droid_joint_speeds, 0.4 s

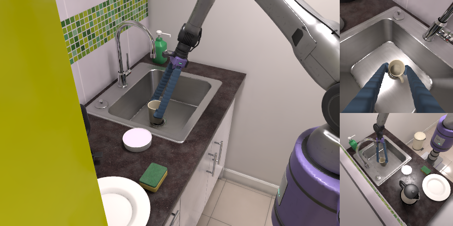R joints 34 60 89 45 32 -113, 797 -328 819, 30 25 -92, 65 -76 0, 81. Torso joints 283. Camera 203 732 1717, 35 -71 -61, -90 -44 0

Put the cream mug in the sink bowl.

[0.00, 0.05, -0.01, 0.05, -0.03, -0.05, 0.67, 0.000]
